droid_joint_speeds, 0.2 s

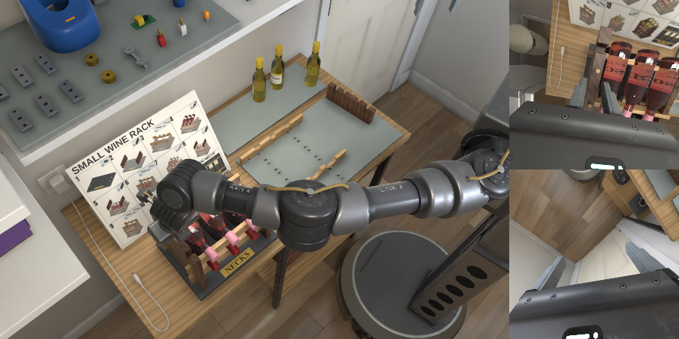R joints 141 54 -141 119 -71 21 -172, 431 -420 291, 0 0 -100, 68 74 0, 110. L joints 110 59 -124 48 -69 24 -107, 567 675 233, 25 -4 -97, -18 -98 0, 28. Torso joints 875. Base. Camera 135 903 1216, 34 -42 -84, -78 -62 0

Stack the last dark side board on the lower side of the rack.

[-0.01, -0.01, 0.00, 0.00, 0.00, 0.00, 0.00, 0.00, 0.27, -0.07, 0.01, 0.06, -0.28, -0.05, 0.02, 0.75, 0.000, 0.000, 0.000, 0.00]
